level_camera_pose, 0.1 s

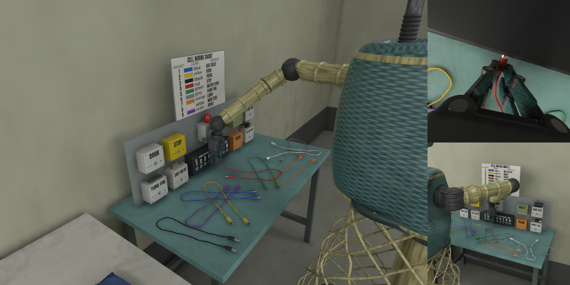R -15 715 1377, -7 100 5, 60 0 80, 14. Base. Camera 775, -1 40 92, 100 3 0
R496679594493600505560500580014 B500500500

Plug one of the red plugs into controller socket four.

R495679595493600505560500580000
